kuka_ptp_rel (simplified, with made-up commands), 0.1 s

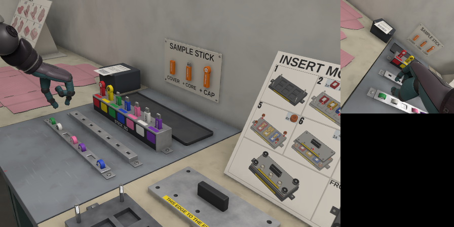R joints -65 53 -42 126 -9 -20 58, 462 148 68, 5 0 -100, 100 -7 5, 8, tips 15 30 124, 15 64 126, 7 43 74, -10 40 66, -21 39 59. Torso joints 736. Base. Camera 145 -735 447, 58 70 -42, 78 -63 1

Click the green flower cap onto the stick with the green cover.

PTP_REL {A1 -0.56, A2 0.64, A3 0.22, A4 0.19, A5 0.81, A6 -0.37, A7 0.13}
GRIP(8.2)
